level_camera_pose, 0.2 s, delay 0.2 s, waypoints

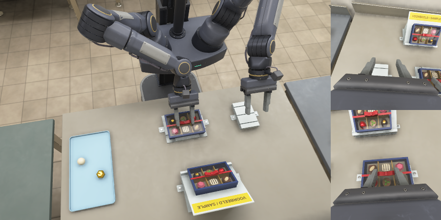R 101 802 350, 13 74 -65, -98 0 -20, 49. L 354 704 358, 12 74 -66, -98 -1 -18, 60. Camera 851, 2 89 45, 100 -3 0
R525701337513574435402500480049 L588676339512574434402499482060

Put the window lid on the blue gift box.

R525701337513576437402501480064 L589676339
